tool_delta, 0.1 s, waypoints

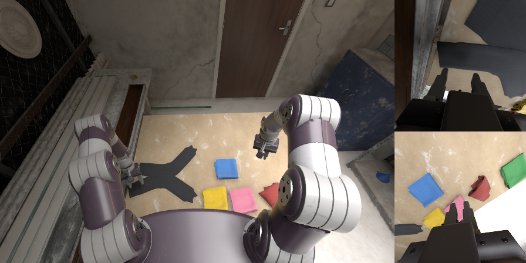R 308 702 405, 14 99 -2, 92 -14 -36, 16. L -329 889 342, 10 96 -25, 95 -2 31, 52. Base. Head 0 52. Camera 1783, 0 79 62, 100 0 0

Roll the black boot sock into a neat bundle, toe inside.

R500500500500500499500 L500496502500500495500 B500500500 E499501
